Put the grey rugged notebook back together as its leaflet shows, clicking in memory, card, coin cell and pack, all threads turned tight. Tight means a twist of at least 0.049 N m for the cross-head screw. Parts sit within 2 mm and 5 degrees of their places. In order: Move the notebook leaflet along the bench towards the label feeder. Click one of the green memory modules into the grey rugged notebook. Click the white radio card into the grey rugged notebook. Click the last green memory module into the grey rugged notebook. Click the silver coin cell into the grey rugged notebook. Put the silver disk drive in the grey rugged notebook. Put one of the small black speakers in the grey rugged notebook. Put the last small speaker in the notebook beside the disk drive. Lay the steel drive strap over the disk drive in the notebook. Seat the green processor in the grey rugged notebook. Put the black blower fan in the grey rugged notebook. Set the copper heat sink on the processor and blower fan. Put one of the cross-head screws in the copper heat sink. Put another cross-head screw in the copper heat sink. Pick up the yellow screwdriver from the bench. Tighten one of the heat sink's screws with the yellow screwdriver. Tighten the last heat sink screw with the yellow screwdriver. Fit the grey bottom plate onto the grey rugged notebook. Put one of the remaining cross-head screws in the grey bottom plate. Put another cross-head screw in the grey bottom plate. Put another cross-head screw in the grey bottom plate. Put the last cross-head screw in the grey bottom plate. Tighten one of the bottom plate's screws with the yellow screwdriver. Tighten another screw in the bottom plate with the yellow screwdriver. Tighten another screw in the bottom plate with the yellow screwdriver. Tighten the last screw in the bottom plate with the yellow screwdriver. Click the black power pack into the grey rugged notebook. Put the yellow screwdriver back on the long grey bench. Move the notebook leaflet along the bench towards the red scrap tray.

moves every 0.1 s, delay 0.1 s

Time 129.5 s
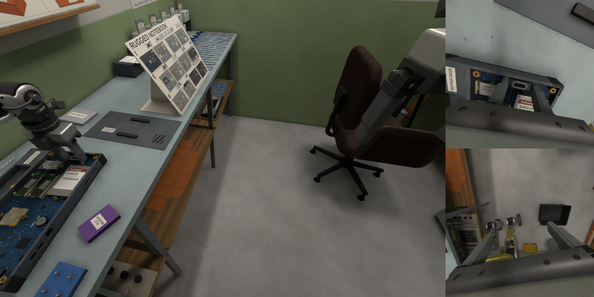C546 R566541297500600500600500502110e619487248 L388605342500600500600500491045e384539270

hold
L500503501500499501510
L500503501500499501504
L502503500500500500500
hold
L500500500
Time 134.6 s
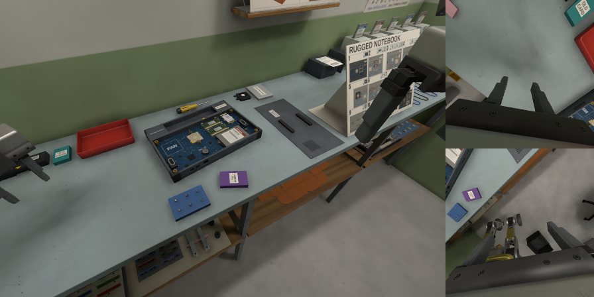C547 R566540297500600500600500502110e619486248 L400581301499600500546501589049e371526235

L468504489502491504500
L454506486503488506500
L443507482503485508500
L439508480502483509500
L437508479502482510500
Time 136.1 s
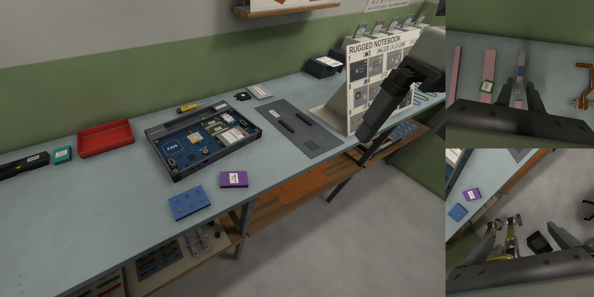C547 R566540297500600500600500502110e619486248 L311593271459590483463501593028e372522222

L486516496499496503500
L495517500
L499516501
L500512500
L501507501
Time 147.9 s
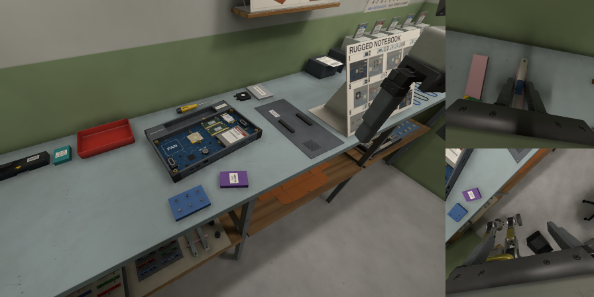C547 R566540297500600500600500502110e619486248 L304606268457588480459500591028e371527230

L500492500
hold
L500499500
hold
hold
hold
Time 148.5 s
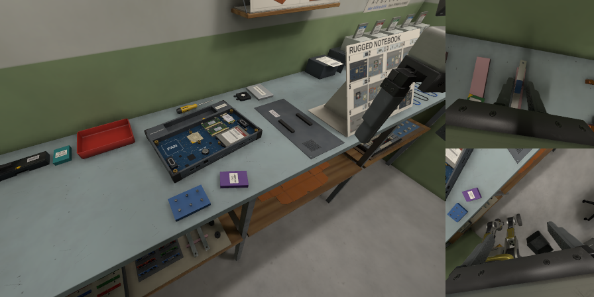C547 R566540297500600500600500502110e619486248 L304602268457588480459500591028e371525229

L500502500
L500504500
L500507500
L500508500
L500508500
L500507500
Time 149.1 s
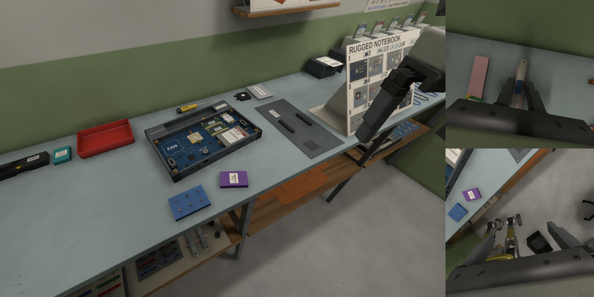C547 R566540297500600500600500502110e619486248 L304605268457588480459500591028e371526230

L500505500
L500503501
hold
hold
L500500499500499500472
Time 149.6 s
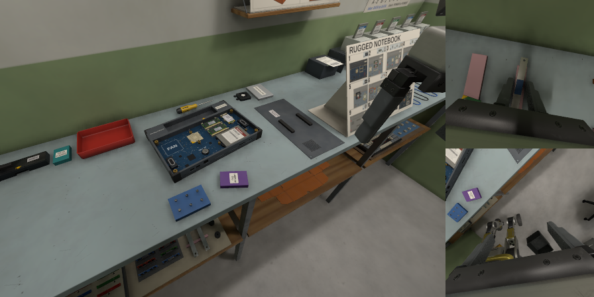C547 R566540297500600500600500502110e619486248 L304607268457588480459500591028e371527231

hold
hold
hold
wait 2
L501500498500500499510
L501500498500500499506
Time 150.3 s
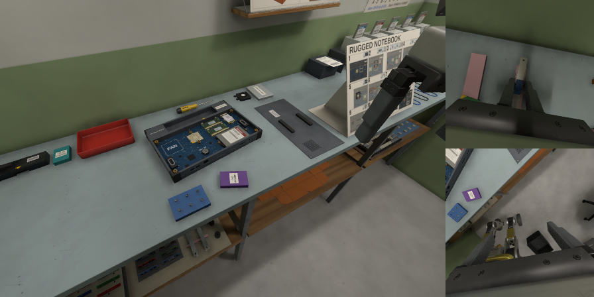C547 R566540297500600500600500502110e619486248 L304607269457588480458500591022e371527231

L500500499500500500500
hold
L500497500
L500492500
L500489500
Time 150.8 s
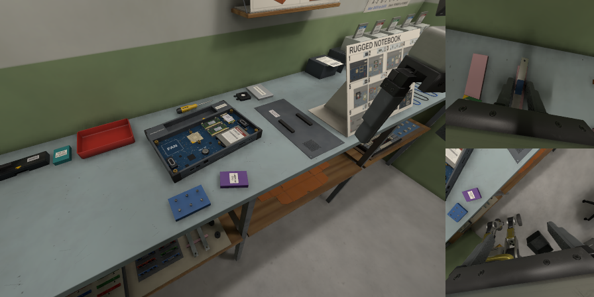C547 R566540297500600500600500502110e619486248 L304607268457588480458500591028e371527231

L500489500
L500492501
hold
hold
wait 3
L500502500
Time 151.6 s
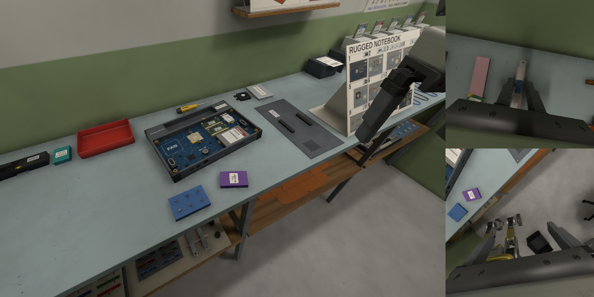C547 R566540297500600500600500502110e619486248 L304602268457588480458500591028e371526229

L500504500
L500506499
L500508499
L500508500
L501507501
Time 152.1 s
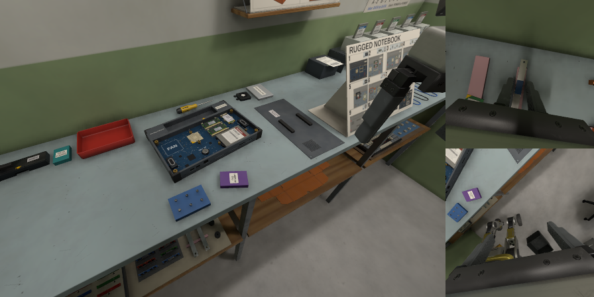C547 R566540297500600500600500502110e619486248 L304604268457588480458500591028e371526230

L501505501
L500503500
hold
hold
L500500500500500500472
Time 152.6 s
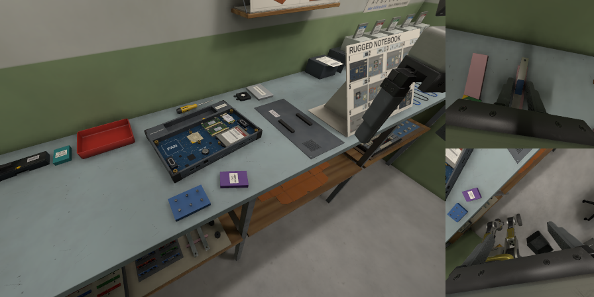C547 R566540297500600500600500502110e619486248 L304607268457588480458500591028e371527231

hold
hold
hold
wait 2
L501500498499500500510
L501500498499500500506
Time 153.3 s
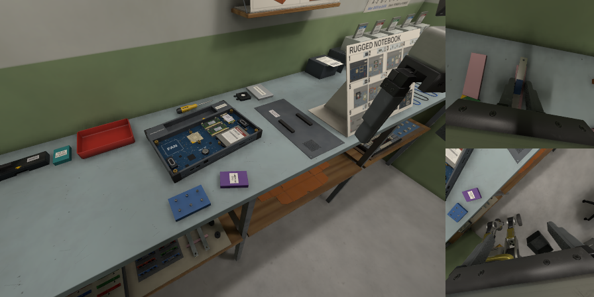C547 R566540297500600500600500502110e619486248 L304607269457588481459500591022e371527231

hold
hold
L500497500
L500492500
L500489500
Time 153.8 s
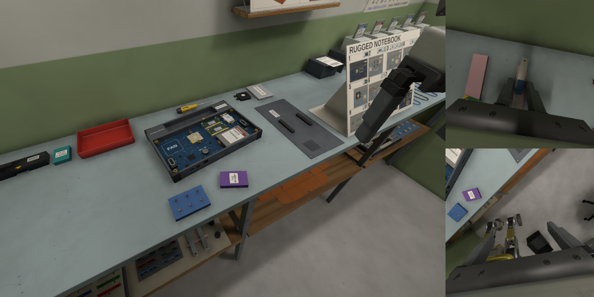C547 R566540297500600500600500502110e619486248 L304606268457588480459501591028e371527231

L500489500
L500492500
hold
hold
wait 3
L500502500
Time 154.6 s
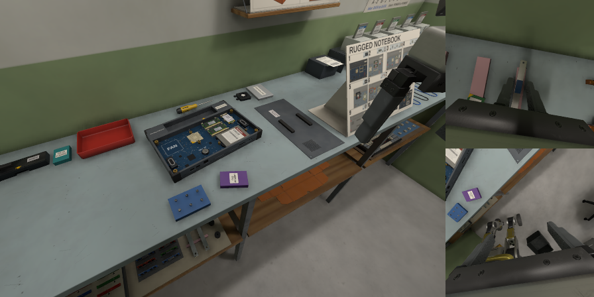C547 R566540297500600500600500502110e619486248 L304602268457588480459501591028e371525229

L500504500
L500506500
L500508500
L500509500
L500508501
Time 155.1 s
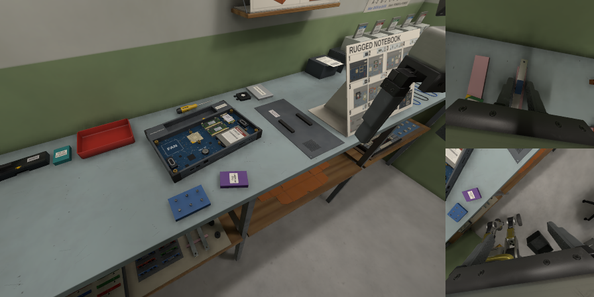C547 R566540297500600500600500502110e619486248 L304605268457588480458501591028e371526230

L500505501
L500502500
hold
hold
L500500500500500500472
hold
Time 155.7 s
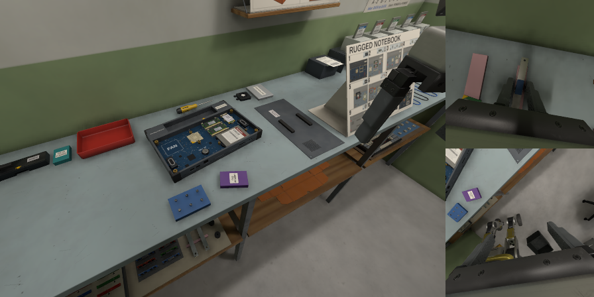C547 R566540297500600500600500502110e619486248 L304607268457588480459501591028e371527231

hold
hold
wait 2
L501500498500500500510
L501500498500500500506
hold
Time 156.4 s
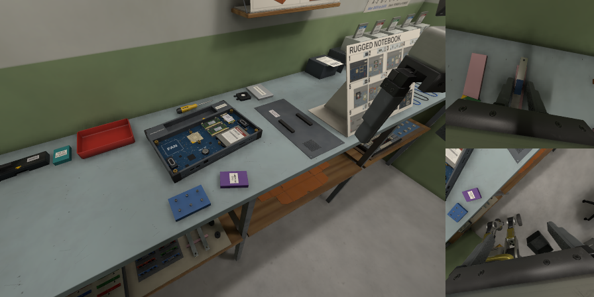C547 R566540297500600500600500502110e619486248 L304607268457588480459500591032e371527231

hold
L500497500
L500492500
L500489500
L500490501
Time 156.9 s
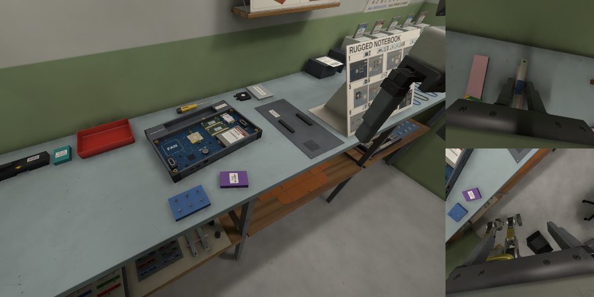C547 R566540297500600500600500502110e619486248 L304605268457588480459500591028e371526230

L500492500
hold
hold
hold
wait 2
L500502500
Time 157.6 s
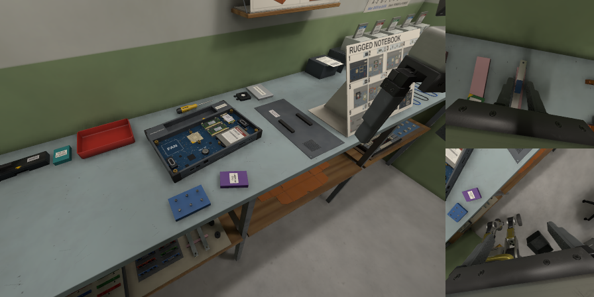C547 R566540297500600500600500502110e619486248 L304602268457588480459500591028e371525229

L500504501
L500506501
L500508500
L500509500
L500508500
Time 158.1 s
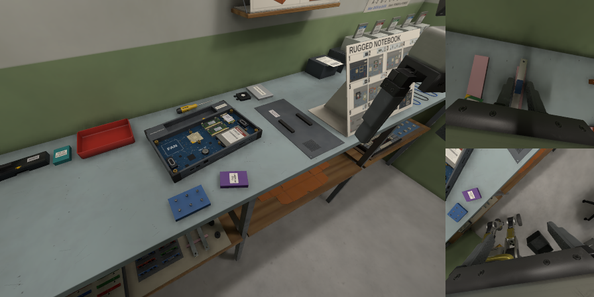C547 R566540297500600500600500502110e619486248 L304605268457588480459500591028e371526230

L500505500
L500502500
hold
L500500500500500500472
hold
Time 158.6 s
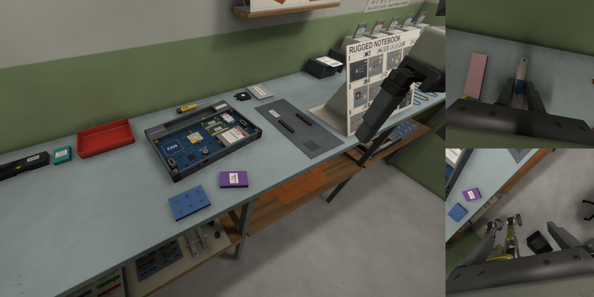C547 R566540297500600500600500502110e619486248 L304607268457588480459500591028e371527231

hold
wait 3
L501500498499500499510
L501500498499500499506
L500500499500500500500
hold
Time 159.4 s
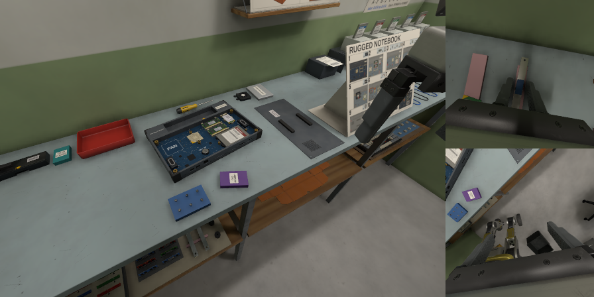C547 R566540297500600500600500502110e619486248 L304607268457588480459501591028e371527231

L500497500
L500492500
L500489500
L500489500
L500492501
